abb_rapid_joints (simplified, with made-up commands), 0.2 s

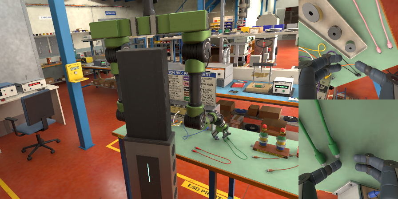R joints 16 -10 87 -34 -45 -102, 449 -348 3, 26 9 -96, -34 94 -1, 26, tips 0 -22 129, 12 19 130, -12 21 130. L joints -12 -6 102 -42 -107 -55, 441 240 111, 25 12 -96, -42 91 0, 27, tips 0 22 129, 12 -21 131, -12 -22 131. Torso joints 816. Base. Camera -1006 -353 838, 88 33 -33, 32 -94 -9
T_ROB_R: MoveAbsJ [15.8,-10.1,86.9,-34.4,-45.1,-102.1], v10, fine, tool0;
T_ROB_R: g_MoveTo 25.6;
T_ROB_R: Set_thumb [0.0,-22.5,129.4];
T_ROB_R: Set_index [11.5,19.2,129.6];
T_ROB_R: Set_middle [-11.5,21.4,130.3];
T_ROB_L: MoveAbsJ [-12.2,-6.3,101.7,-42.1,-106.6,-55.1], v10, fine, tool0;
T_ROB_L: g_MoveTo 26.6;
T_ROB_L: Set_thumb [0.0,22.5,129.4];
T_ROB_L: Set_index [11.5,-20.9,130.9];
T_ROB_L: Set_middle [-11.5,-21.6,130.5];
Set_torso [816.1];
Set_base [0.0,0.0,0.0];

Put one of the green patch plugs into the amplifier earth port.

T_ROB_R: MoveAbsJ [15.4,-11.5,87.9,-34.8,-45.1,-101.4], v50, fine, tool0;
T_ROB_R: g_MoveTo 27.9;
T_ROB_R: Set_thumb [0.0,-22.4,129.4];
T_ROB_R: Set_index [11.5,24.2,132.6];
T_ROB_R: Set_middle [-11.5,21.6,130.5];
T_ROB_L: g_MoveTo 26.8;
T_ROB_L: Set_thumb [0.0,22.2,129.3];
T_ROB_L: Set_index [11.5,-21.3,131.1];
T_ROB_L: Set_middle [-11.5,-21.6,130.6];
Set_base [0.1,0.0,0.0];
